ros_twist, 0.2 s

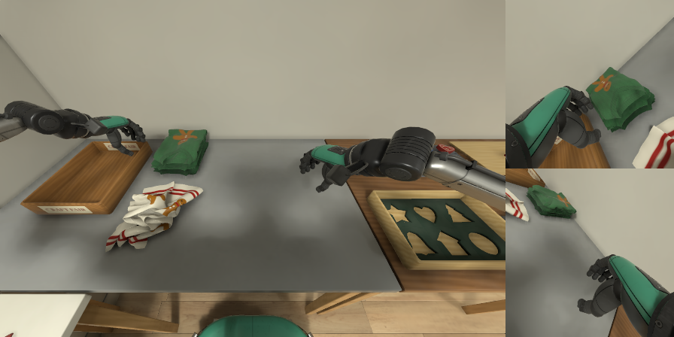R 458 -162 141, 13 6 -99, 90 41 14, 50, tips 15 15 125, 21 80 125, 4 81 125, -13 82 121, -27 84 110. L 593 381 152, 21 -4 -98, -96 21 -21, 43, tips 14 -18 124, 21 -76 125, 4 -76 125, -13 -76 122, -28 -79 109. Base. Head 0 36. Camera 150 0 481, 71 0 -70, 0 -100 0

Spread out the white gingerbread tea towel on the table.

right_twist: {linear: {x: -0.021, y: 0.173, z: -0.007}, angular: {x: -0.02, y: 0.04, z: 0.29}}
right_gripper: {position: 0.051}
right_thumb: {thumb_x: 0.000, thumb_y: -0.008, thumb_z: -0.002}
right_index: {index_x: 0.000, index_y: 0.000, index_z: 0.000}
right_middle: {middle_x: 0.000, middle_y: 0.000, middle_z: 0.000}
right_ring: {ring_x: 0.000, ring_y: -0.005, ring_z: 0.000}
right_little: {little_x: 0.002, little_y: -0.019, little_z: 0.001}
left_twist: {linear: {x: -0.108, y: 0.026, z: -0.022}, angular: {x: 0.05, y: 0.08, z: -0.33}}
left_gripper: {position: 0.044}
left_thumb: {thumb_x: 0.000, thumb_y: 0.000, thumb_z: 0.000}
left_index: {index_x: 0.000, index_y: 0.000, index_z: 0.000}
left_middle: {middle_x: 0.000, middle_y: 0.000, middle_z: 0.000}
left_ring: {ring_x: 0.000, ring_y: 0.000, ring_z: 0.000}
left_little: {little_x: 0.000, little_y: 0.000, little_z: 0.000}
cmd_vel: {linear: {x: 0.000, y: 0.000}, angular: {z: 0.00}}
head: {pan: 0.00, tilt: 0.00}
